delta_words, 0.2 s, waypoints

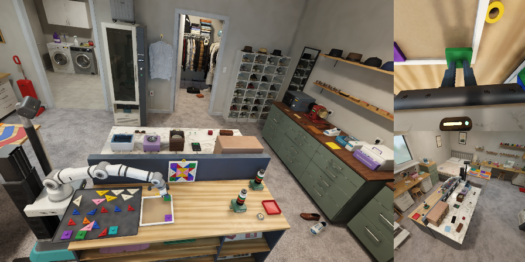R -80 1192 918, 36 93 10, -27 0 96, 14. Base. Camera 1255, 7 53 85, 99 -13 0

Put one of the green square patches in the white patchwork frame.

R left 1 down 7 cw 1 close 14 B500500500
